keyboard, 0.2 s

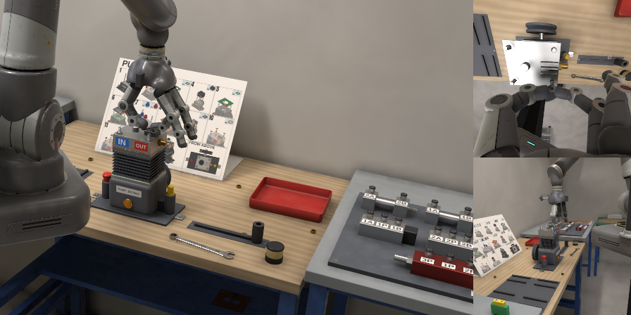R -159 577 1501, 0 100 0, 94 0 -34, 7, tips 0 -17 158, 30 100 174, 0 14 160, -30 101 173. Base. Camera 1596, 4 39 92, 100 -9 0

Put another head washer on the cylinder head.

> f2 x7
